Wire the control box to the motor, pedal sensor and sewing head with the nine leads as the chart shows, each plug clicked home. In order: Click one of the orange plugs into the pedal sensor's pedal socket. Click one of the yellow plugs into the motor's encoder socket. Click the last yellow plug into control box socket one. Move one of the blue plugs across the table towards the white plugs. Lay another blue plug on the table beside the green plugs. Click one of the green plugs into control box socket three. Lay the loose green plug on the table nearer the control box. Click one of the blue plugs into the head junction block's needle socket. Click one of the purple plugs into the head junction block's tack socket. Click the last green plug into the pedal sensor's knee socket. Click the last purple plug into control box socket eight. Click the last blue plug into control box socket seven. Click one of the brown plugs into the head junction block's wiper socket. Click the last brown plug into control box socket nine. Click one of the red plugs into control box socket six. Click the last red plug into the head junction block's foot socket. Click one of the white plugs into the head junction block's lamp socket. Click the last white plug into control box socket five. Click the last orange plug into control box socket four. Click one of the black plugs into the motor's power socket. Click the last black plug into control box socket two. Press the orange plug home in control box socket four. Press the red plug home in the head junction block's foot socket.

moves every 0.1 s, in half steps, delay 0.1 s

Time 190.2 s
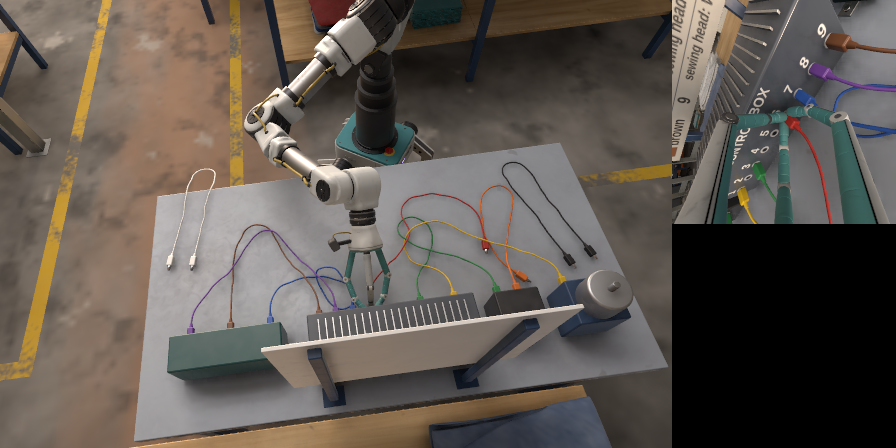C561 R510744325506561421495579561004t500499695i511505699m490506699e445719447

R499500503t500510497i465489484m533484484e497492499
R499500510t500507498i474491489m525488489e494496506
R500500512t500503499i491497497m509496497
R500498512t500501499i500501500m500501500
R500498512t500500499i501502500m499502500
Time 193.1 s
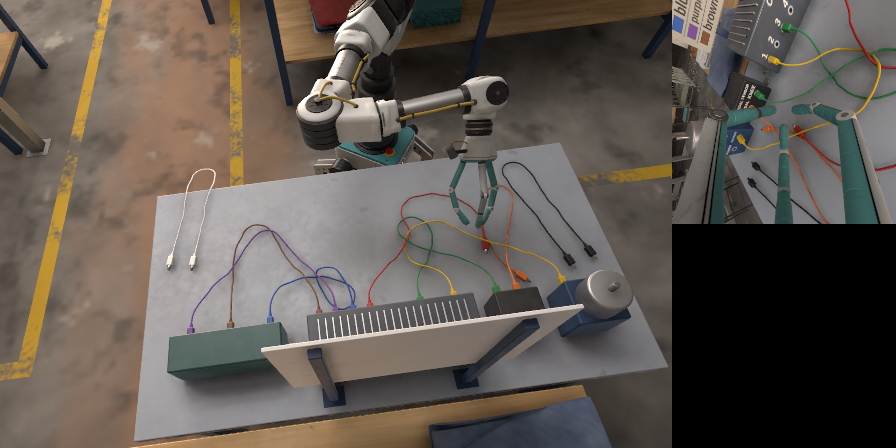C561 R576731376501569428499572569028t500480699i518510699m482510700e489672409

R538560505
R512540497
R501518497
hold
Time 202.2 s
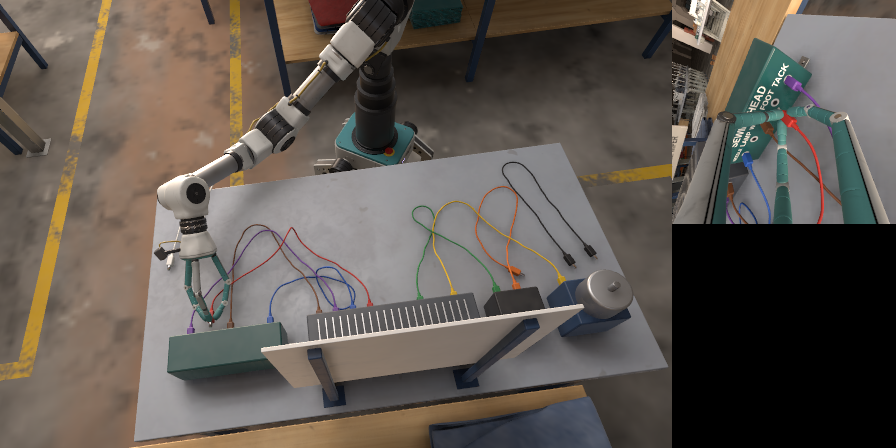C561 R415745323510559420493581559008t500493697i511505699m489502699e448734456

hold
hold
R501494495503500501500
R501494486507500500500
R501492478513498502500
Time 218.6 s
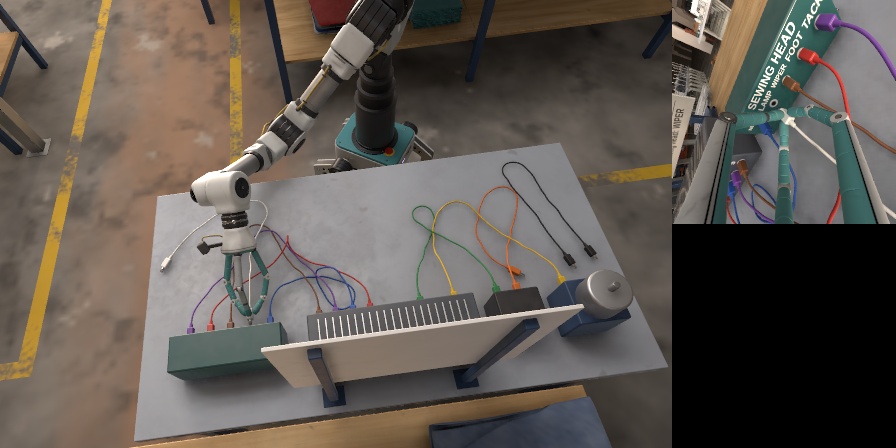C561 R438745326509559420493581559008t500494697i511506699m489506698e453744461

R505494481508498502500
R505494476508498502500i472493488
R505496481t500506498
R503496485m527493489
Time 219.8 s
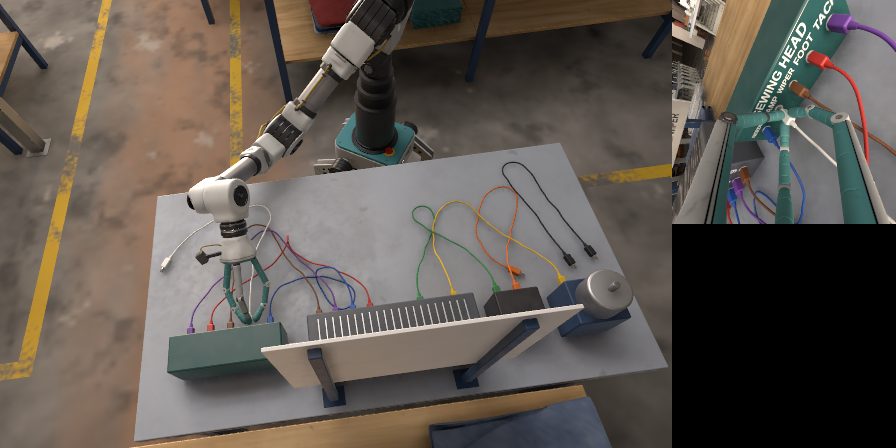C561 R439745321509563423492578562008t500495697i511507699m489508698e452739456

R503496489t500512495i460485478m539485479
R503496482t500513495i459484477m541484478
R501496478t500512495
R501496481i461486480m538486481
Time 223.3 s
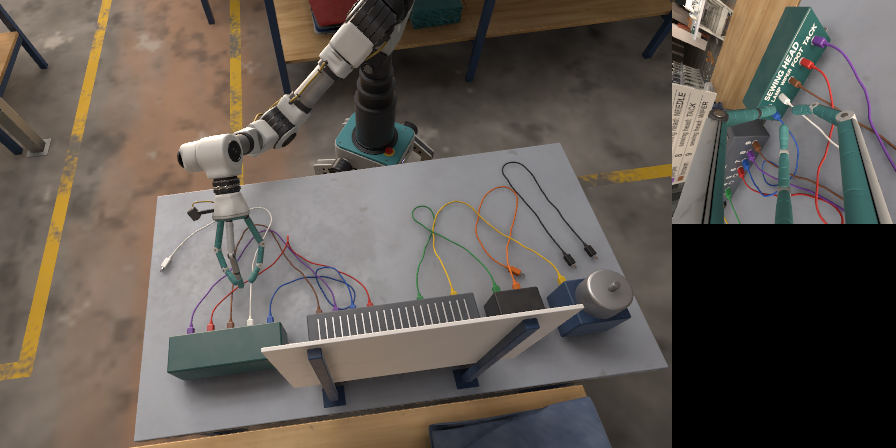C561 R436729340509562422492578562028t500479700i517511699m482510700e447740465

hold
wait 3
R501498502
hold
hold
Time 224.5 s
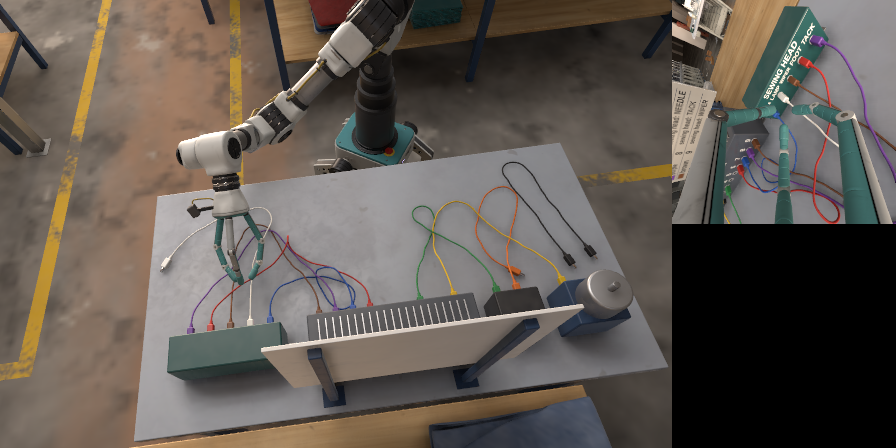C561 R436729341509563423492578562028t500479700i518511699m482510700e444737468

Re455448534
Re463456529
hold
R501496502499500498500
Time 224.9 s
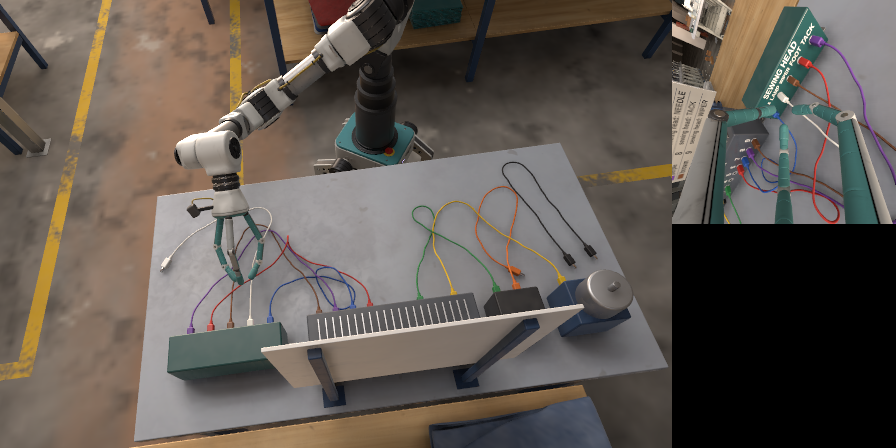C561 R436729341509563423492578562028t500479700i518511699m482510700e436729475

hold
hold
R482498513
R461498525500502500500
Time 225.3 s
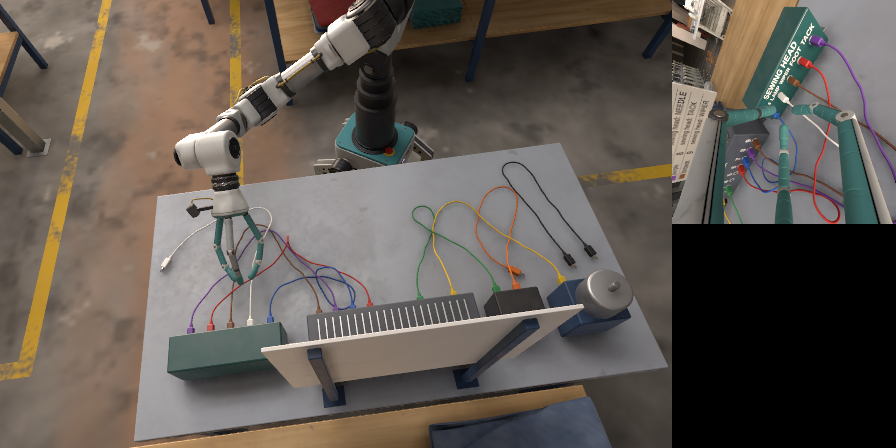C561 R436729341509562422492578562028t500479700i518511699m482510700e435728476

R432500542502508499500
R413500553503516501500
R401502561504524500500
R396502564506528499500
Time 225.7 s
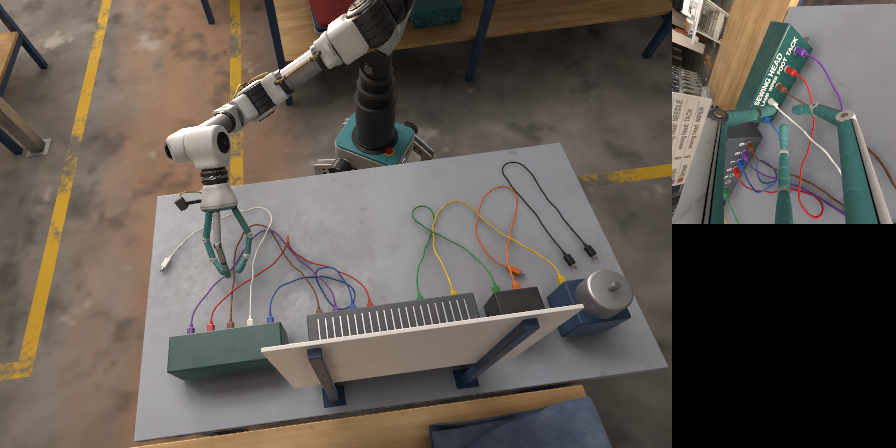C561 R426729347506563423495578563028t500479700i518511699m482510700e433727481

R396502564506530499500e487488538
R395500562506530499500e490490531
R395502562507532500500e491490528
R395504562507532500500
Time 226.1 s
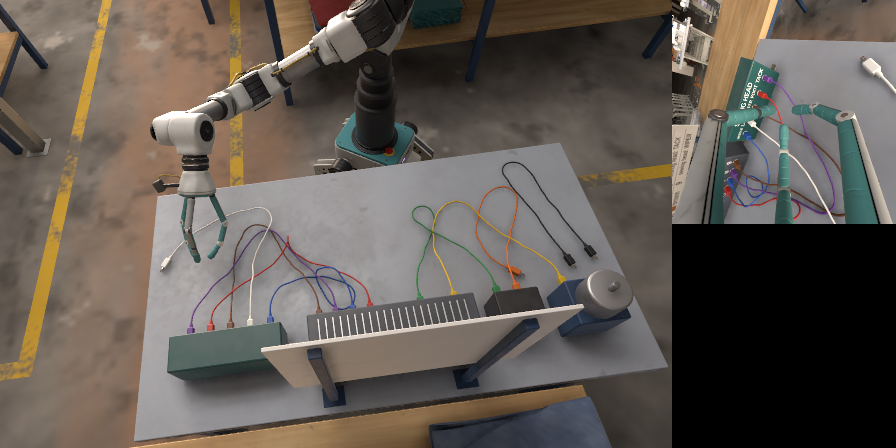C561 R407730358494566425507575565028t500479700i518511699m482510700e431726489

R397516558507532500500
R402532551506532499500
R418558534506530499500e503508510
R437580519506528499500e512524497
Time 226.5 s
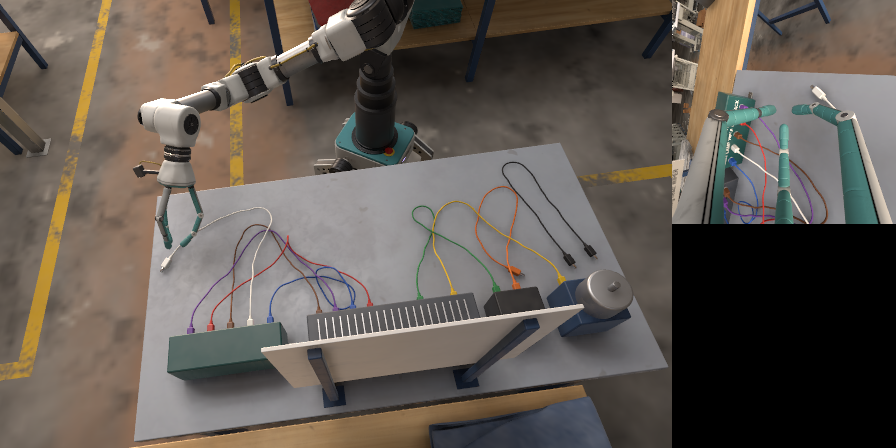C561 R388733368481569430520573566028t500479700i518511699m482510700e429723495

R463580503
R482568497
R494540497
hold
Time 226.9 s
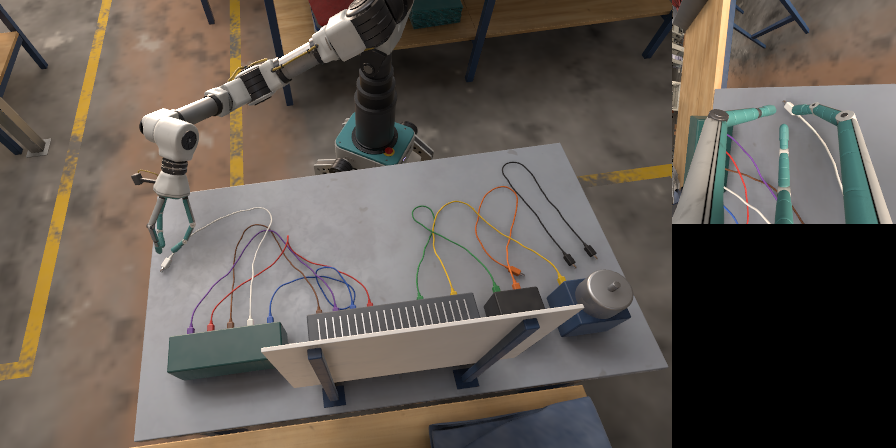C561 R378747370473571435528571565028t500479700i518511699m482510700e431728495

hold
R503498501
hold
hold
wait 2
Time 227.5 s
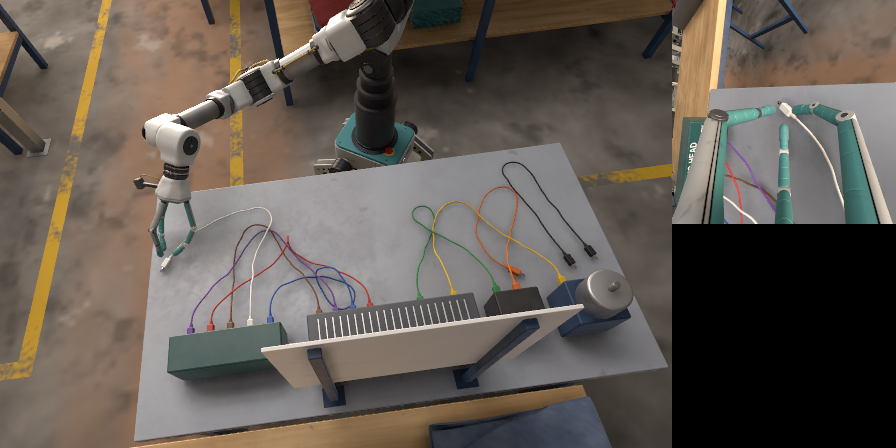C561 R378749369473571435528571565028t500479700i518511699m482510700e431729495

R503496501
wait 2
R498508489501504502500
R493522476t500503500i498498500m503499500
R491534473501504502500t500505500i496497500m504498500
R492536479t500505500m504497500
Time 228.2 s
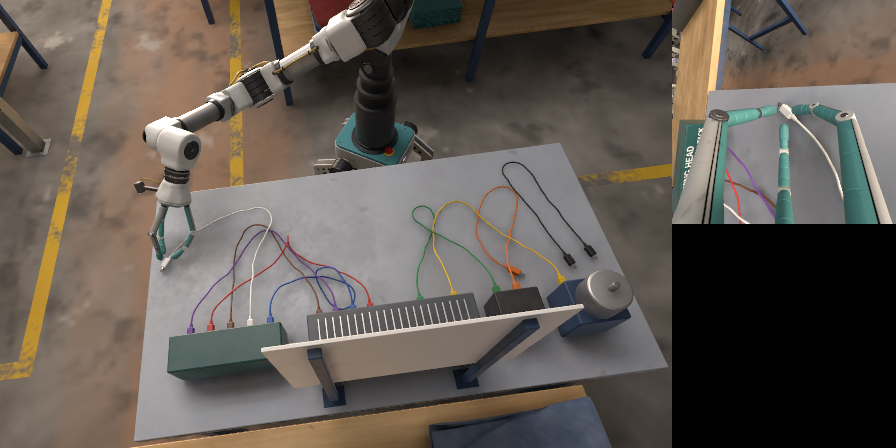C561 R377752367471571436529570565025t500481700i517510699m484510700e432729493

R496524489t500505500i496498500m504497500
Rt500505500i496498500m504497500
Rt500505500i496498500m505498500
Rt500505500i500501500m500501500
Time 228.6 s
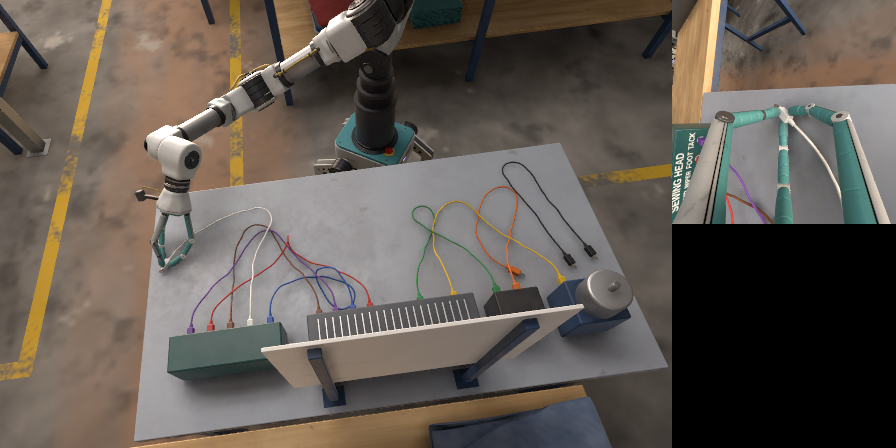C561 R376756365471571436529571565014t500488700i513506700m488506700e432729491

Rt500504498i494498497m507497497
Rt500511495i484492493m516492493
Rt500517492i475487489m525487489
R504496502t500518493m525487489
R508478502t500516494i475488489m525488489
R516454500t500514495m525489489e495488487
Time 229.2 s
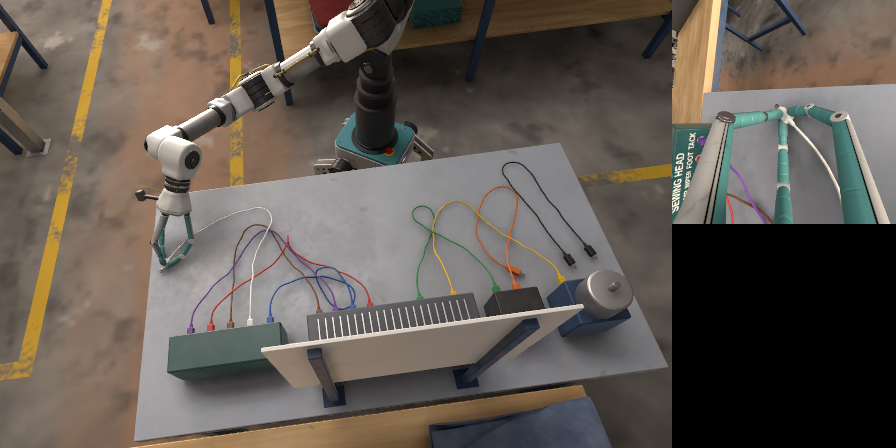C561 R376755365471571436529571565008t500492697i511505698m489504699e432730491

R524418497
R534392494i475489489m526489489
R545378494498496501500
R554376494497492499500e483456482
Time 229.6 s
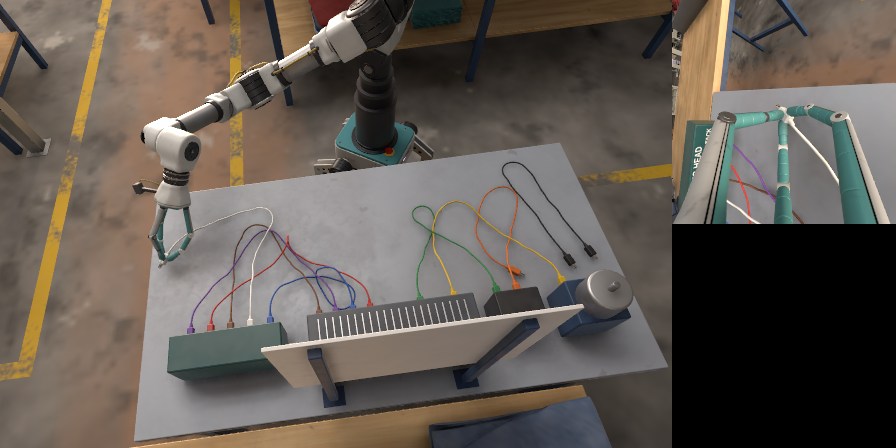C561 R379745364471571436529571565008t500493697i511505698m489504699e430725490

R574390491496488500500e489468481
R594408486496484500500t500512496i474489489m527490488e494478478
R614438484496484500500e499490482
R627460483496484500500e504504484
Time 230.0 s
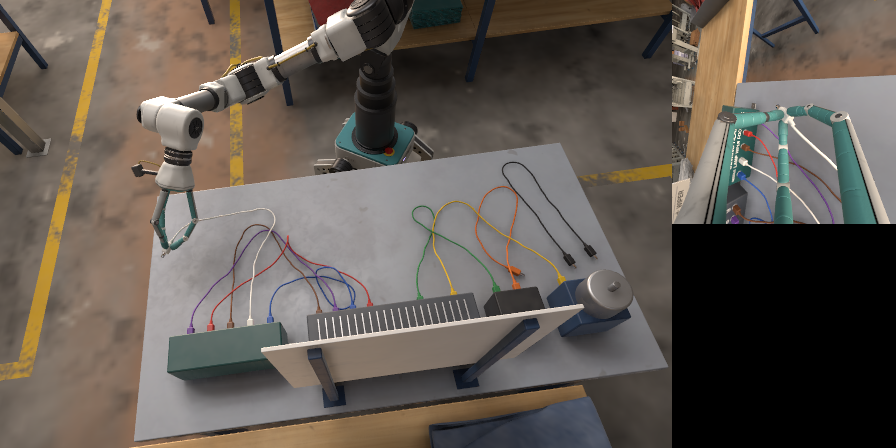C561 R391726362474569433525572565007t500494697i511505698m489504699e428719488

R633478482496486500500t500511496i473490488e509516483
R635486481496486500500
R635490481496484500500
R635492481497484499500i473490489m527491488
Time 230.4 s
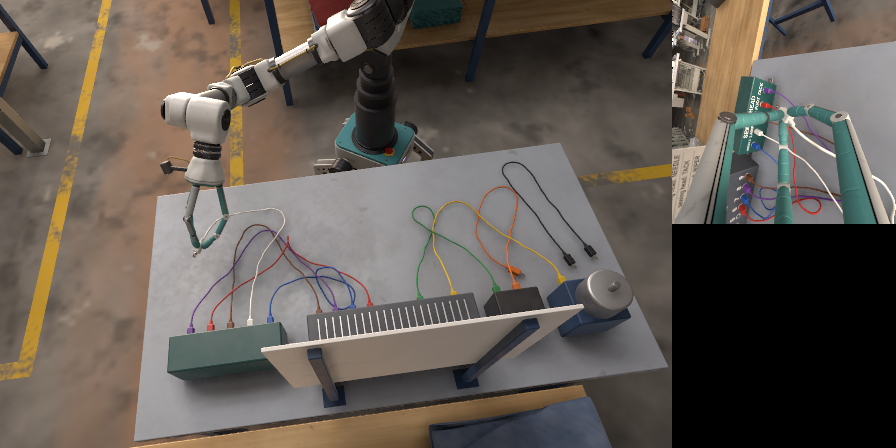C561 R414720359480567429519574565007t500494697i511505699m489505699e428720486

R634492484497484499500
R636492483497484499500
R635492481496484500500t500510496i472491488e516512456
R633494482496484500500e517510453
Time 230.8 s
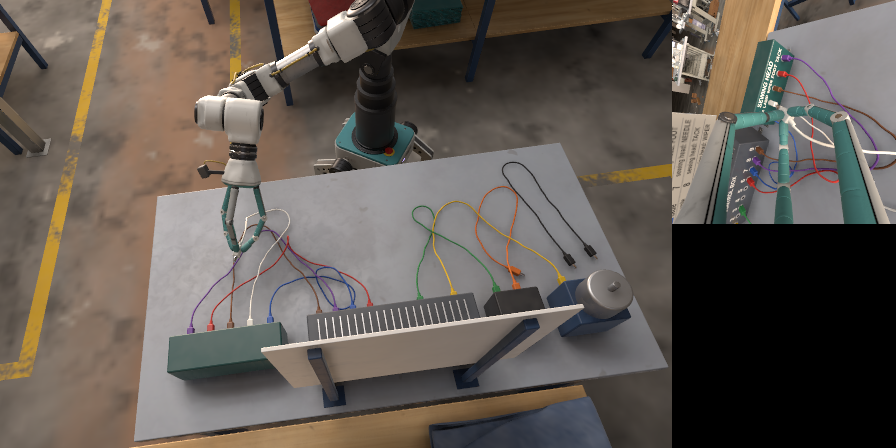C561 R437719355486566426513575565007t500494697i511506699m490505699e430721482

R633500482496484500500
R633506482496484500500t500509497i473492489m527492488
R633512482496484500500
R633516482497484499500
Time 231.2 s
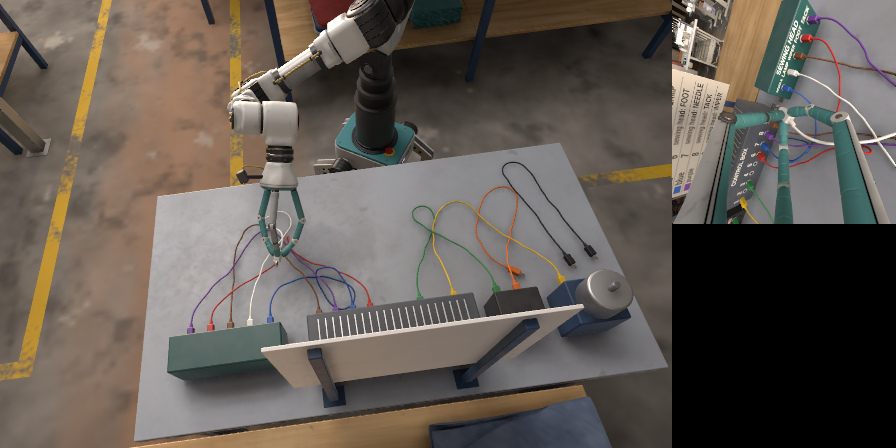C561 R461719351493564423506577563007t500494697i511506699m489505699e432722474

R633520482497484499500m528492488
R631522481496486500500t500508498
R629524482496486500500
R629526482495484499500t500507498
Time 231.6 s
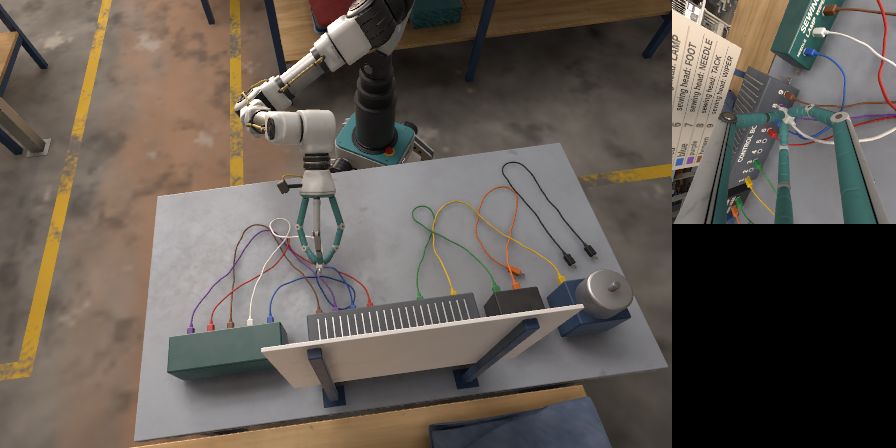C561 R484723347500562422501578562008t500495697i511506699m490506699e436723465

R627534479496484500500i472492488e526492445
R619544474496484500500e527490447
R604562467497488499500e525492453
R581576460497492499500m529492488e525500460
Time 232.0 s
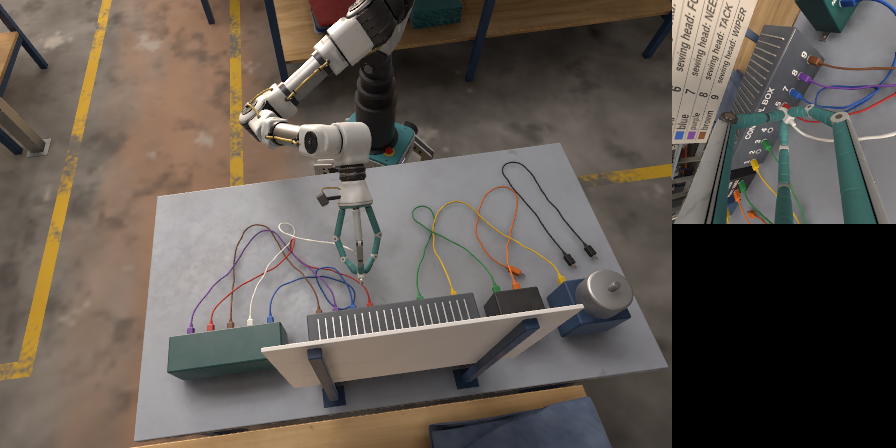C561 R507729343506560420495580559008t500495697i511507699m490506699e440722455

R551576461e520504472
R527566468t500506498
R509540483i471492488m529492487
hold
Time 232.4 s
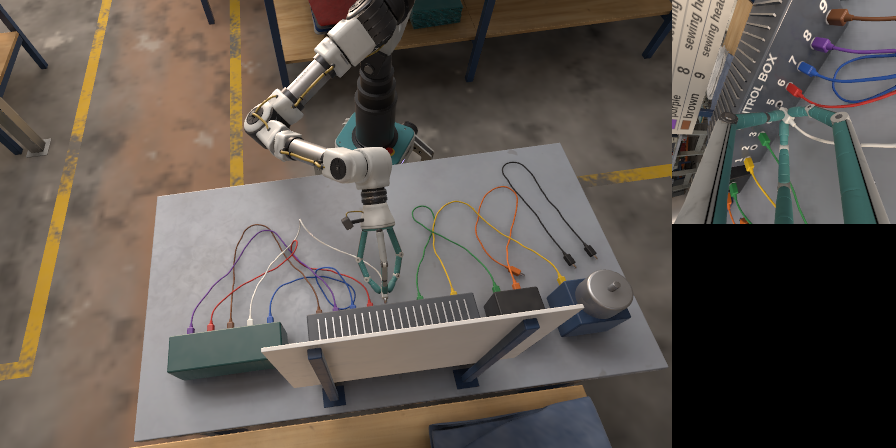C561 R518742336509559420493581559008t500494697i511507699m490506699e444722450

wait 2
Rt500505498m529493487
hold
R498496504
Rt500505499i471493488
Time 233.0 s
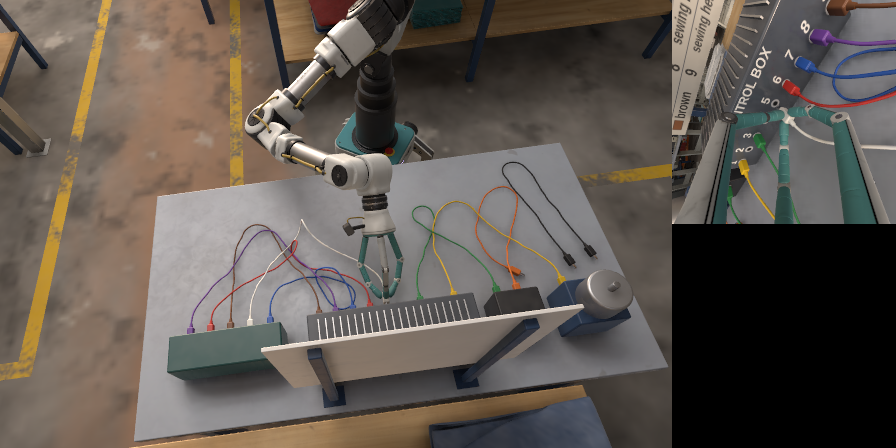C561 R519745335509559420493581558008t500494697i511507699m490506699e444722450

Rm530493487
Ri470493487
hold
Rt500504498
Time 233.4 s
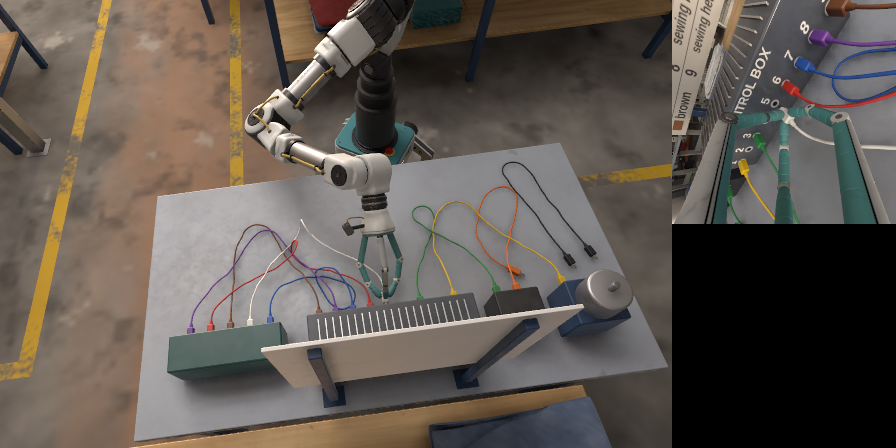C561 R518745335509559420493581558008t500494698i511507699m490506699e444722450

hold
R499496498502498499500
R499496491504496500500t500504499
R499494487504494500500
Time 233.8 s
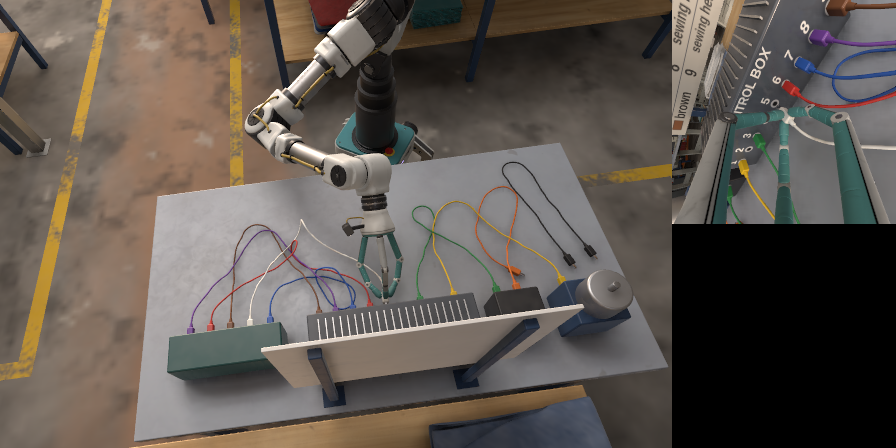C561 R518745335510559420493581559008t500494697i511507699m490506699e444722450

R501494486503496501500
R501494486
R504496486
R503498489
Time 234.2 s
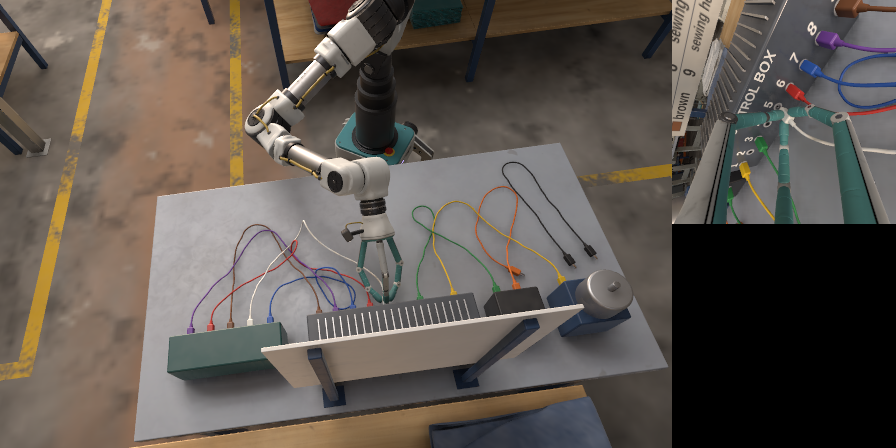C561 R519745332511561421491579560008t500494698i511507699m490506699e445721448

hold
hold
hold
R499496498
R499496494t500510496i458485478m541486478
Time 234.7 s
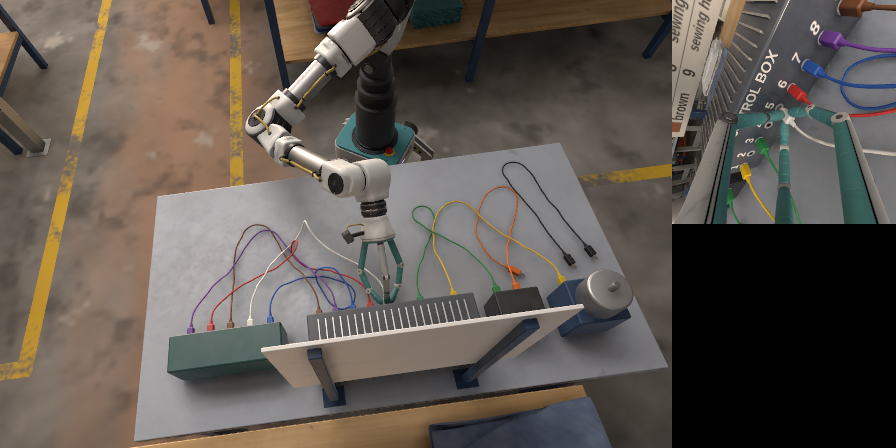C561 R519745331511561422491579560008t500495697i511507699m490507699e445720447

R500494484t500512495i456484476m543484476
R499494479i457484477
R497494479t500510496i460486479m540486479
R496496481t500509497m541486479
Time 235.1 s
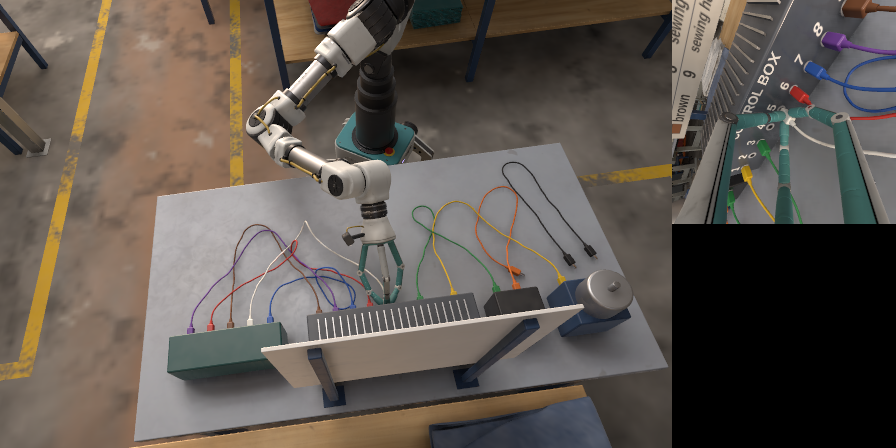C561 R519744330511561422491579561006t500497696i511508698m490507699e446720446

R499494482m541486479
R503496485t500507498i460485479
R505498488
Rt500506498i459485479
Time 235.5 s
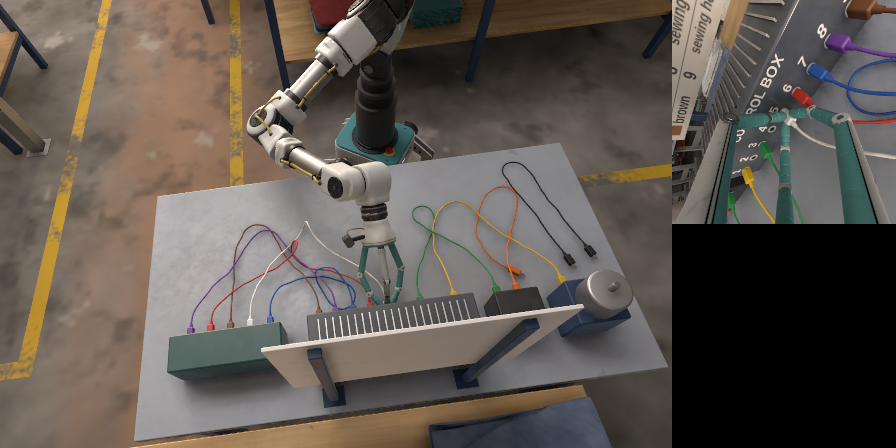C561 R519744328511562422491579561007t500498696i511509698m490509699e447719445

R499500491
R498498492
R498498492
Rt500505499
Rm542485478
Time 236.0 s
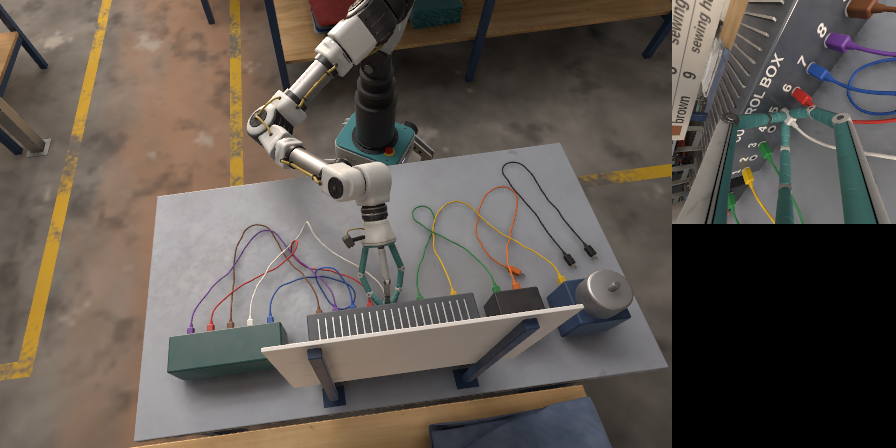C561 R519744328511561422491579561007t500498697i511510698m490509699e447720445

hold
Rm542486478
R498498497t500504499i461487481m539487481
R497498506t500503499i464487483m537488483
R497498511t500501500i481494493m519494493
R498498513t500501500i500501500m501500500
R498496513t500501499i500501500m500501500
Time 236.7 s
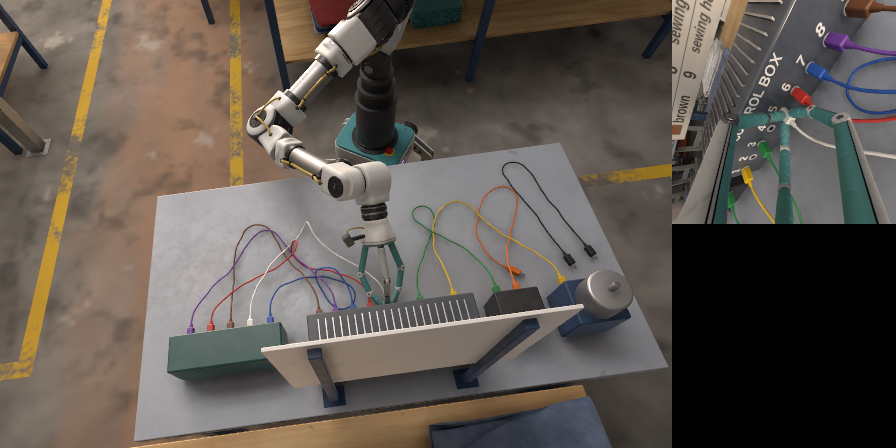C561 R519744329511561421491579560008t500496698i511509699m489508699e446720446

Rt500500499i501502500m499502500
R499496510t500499499i501502499m499502499
Rt500498500i502502500m499502500
R500492507t500487501i507503500m494504500
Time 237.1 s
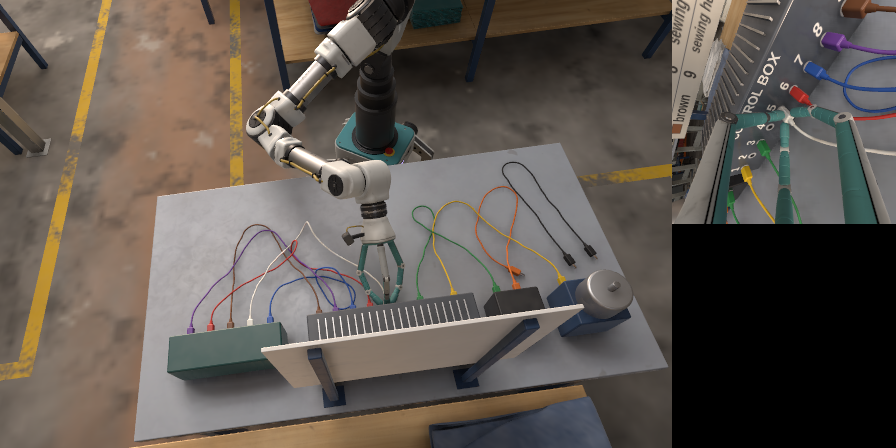C561 R519744330511561421491579560013t500495697i513511699m486509699e446721446

R499488505t500487502i506502501m494503500
R499476514t500489502i504500501m496501500e496492500
R499460526i500498500m500499500e494490501
R511444542501494502500i498498500m502498500e492488502
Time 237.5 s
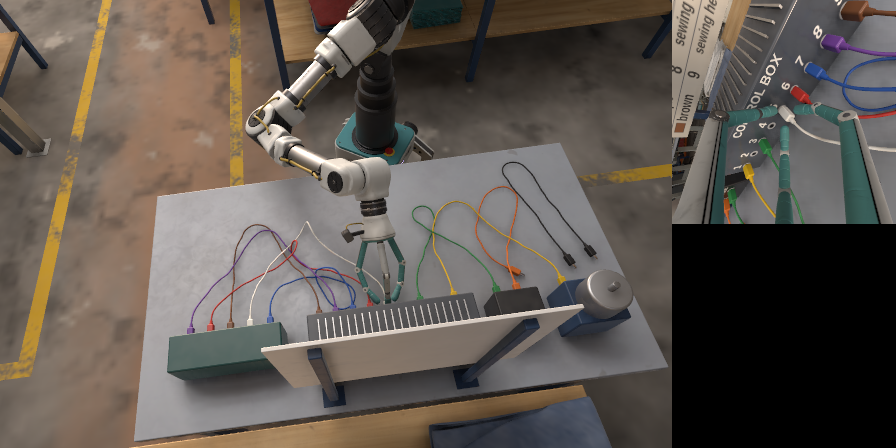C561 R519742331511561421491580560030t500481699i519512700m481512699e446720447

R532430558501484502500t500499500e496490500
R561434564504474502500i499499500e498486492
R587452560505466501500e507478477
R607470551506460503500
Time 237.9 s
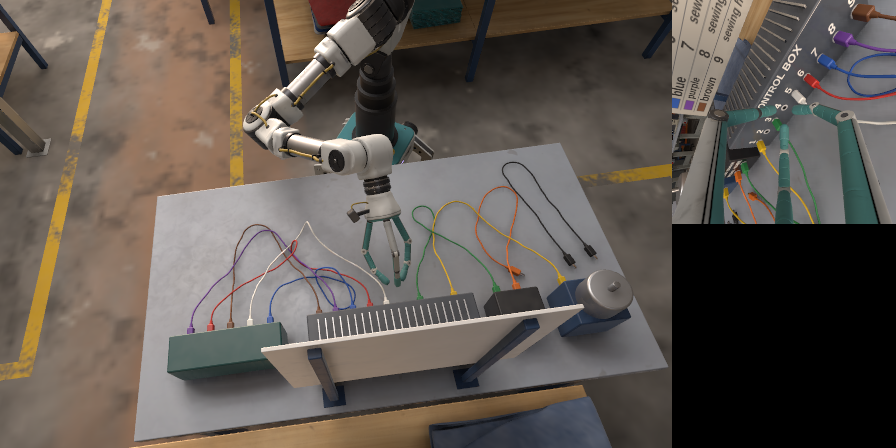C561 R526732341519562423484579560028t500480699i518510699m483511699e444718447

R618486542506458503500
R622490537506456503500
R622494537506456503500
R622494537506456503500
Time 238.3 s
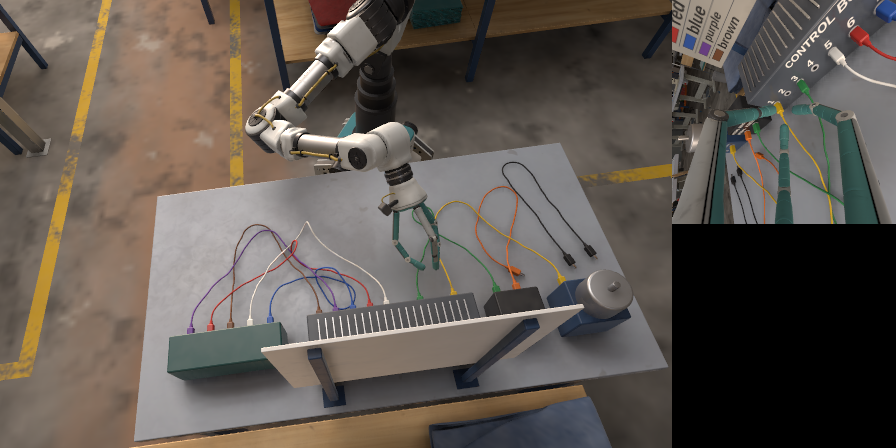C561 R547730348535565433468576557028t500480699i518510699m483510699e448713440

R624496536505456504500e536454446
R624498536505456501500
R624502534505456501500
R618514528505458501500
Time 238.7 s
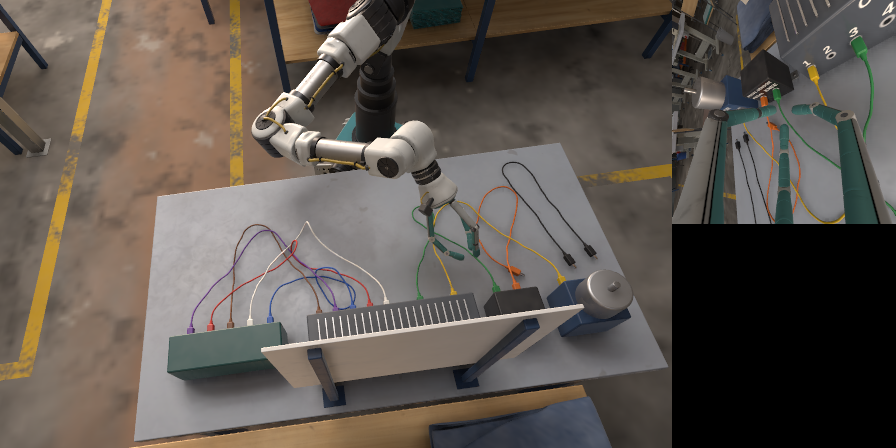C561 R570730355549568446452573549028t500480699i518510699m483510699e454706430

R610534521504462502500
R589552513504470502500
R559558505
R533546501
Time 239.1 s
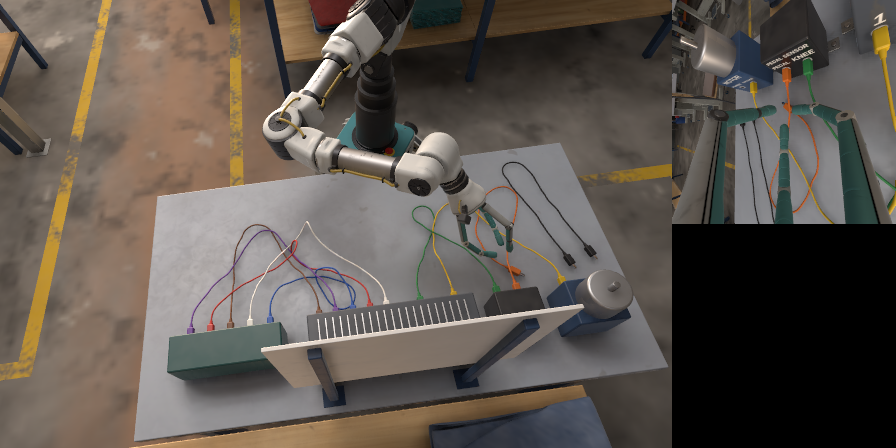C561 R589737359558571460441570540028t500480699i518510699m483510699e463697421

R513526502
hold
hold
hold
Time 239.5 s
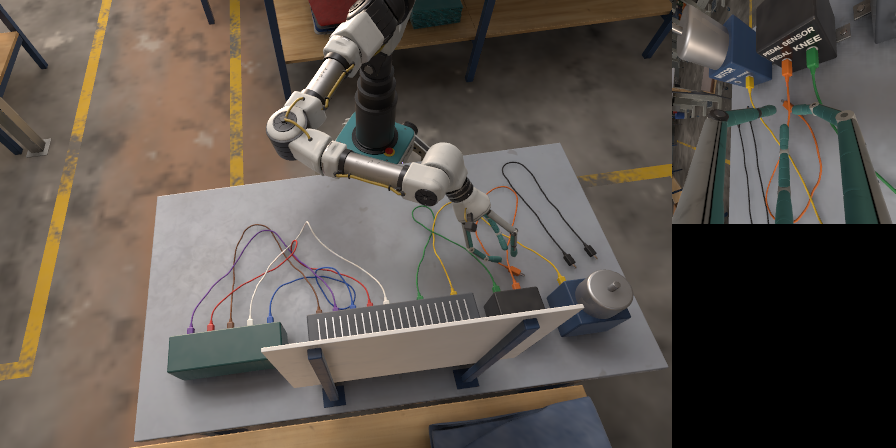C561 R592742359559571461441571539028t500480699i518510699m483510699e466695419

R517498502499498498500
R536500502
R552500502500496500500
R555504503
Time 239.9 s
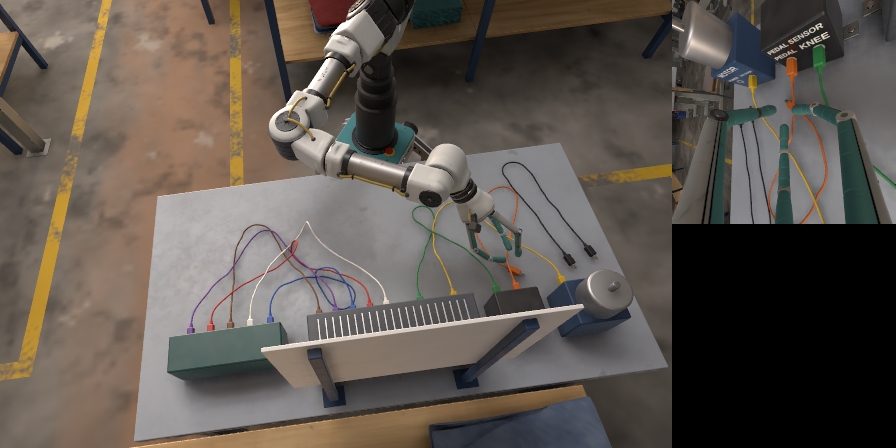C561 R595742359559570461441571539028t500480699i518510699m483510699e467693418

R543518502500498500500
R530534503
R514544504
R504542502
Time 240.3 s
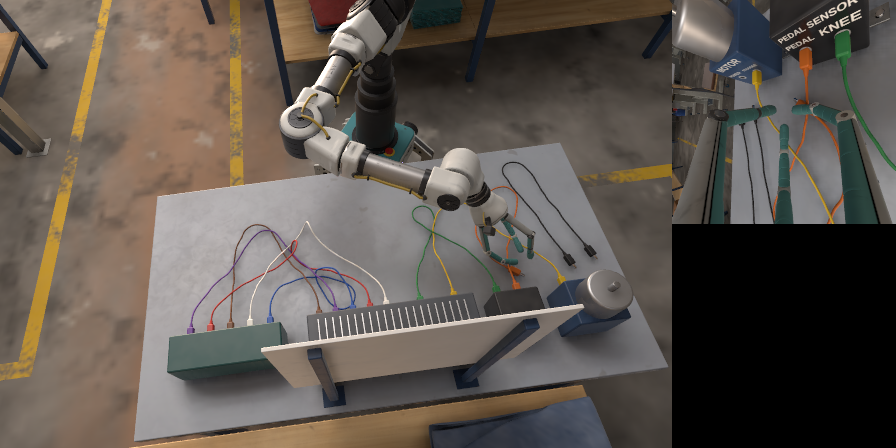C561 R603747358560571462440571538028t500480699i518510699m483510699e474687414

R493528492
R485512483
R480500474
R480498474
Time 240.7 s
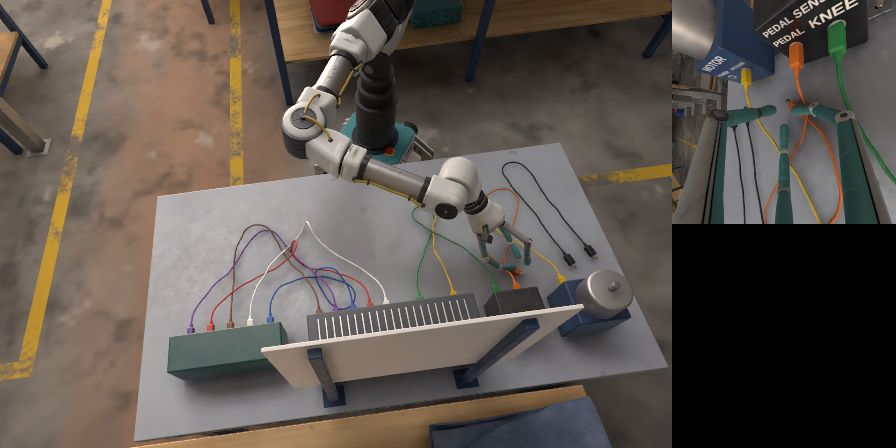C561 R602752356560571462440571538027t500480699i516510699m483510699e475687414

R486504485i502501501
R495514496t500502500i500499501m502499500
R499520503t500505500i498498501m504497500
R500522504i496498500
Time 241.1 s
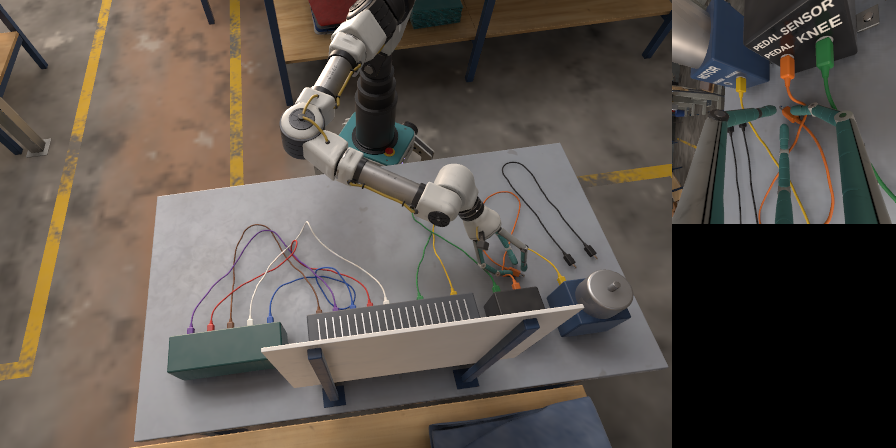C561 R600753353560571462441571538025t500481699i516508699m484510699e474688414

R500516504t500505500i496499500m504497500
Rt500505500i495500500m500501500
Rt500505500i499503500
Rt500505500
